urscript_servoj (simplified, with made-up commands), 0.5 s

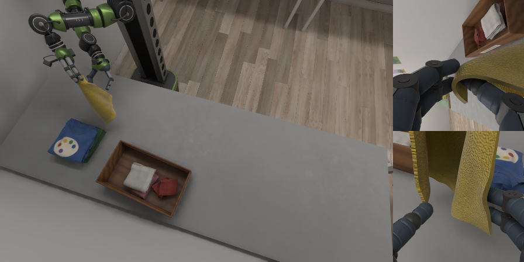R joints -39 -10 86 52 -18 42, 487 70 971, 89 17 -42, 26 -95 16, 56, tips 0 -37 146, 12 36 147, -12 36 146. L joints -37 11 98 -33 -104 77, 560 98 1149, 61 73 -31, -20 -24 -95, 0, tips 0 9 146, 12 -7 147, -12 -7 148. Torso joints 832. Base. Camera 887 732 1835, -33 -9 -94, -28 96 1
right: servoj([-0.6882, -0.1807, 1.4994, 0.9143, -0.3203, 0.7286])
right: rq_move(142)
right: set_thumb([0.000, -0.037, 0.146])
right: set_index([0.012, 0.036, 0.147])
right: set_middle([-0.012, 0.036, 0.146])
left: servoj([-0.6451, 0.1933, 1.7025, -0.5746, -1.8159, 1.3519])
left: rq_move(255)
left: set_thumb([0.000, 0.009, 0.146])
left: set_index([0.012, -0.007, 0.147])
left: set_middle([-0.012, -0.007, 0.148])
set_torso([0.832])
set_base([0.000, 0.000, 0.0000])

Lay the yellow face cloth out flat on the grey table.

right: servoj([-0.6932, -0.1827, 1.4895, 0.9363, -0.3095, 0.7067])
right: set_thumb([0.000, -0.038, 0.145])
right: set_index([0.012, 0.036, 0.146])
left: set_thumb([0.000, -0.010, 0.137])
left: set_index([0.012, 0.009, 0.140])
left: set_middle([-0.012, 0.007, 0.141])
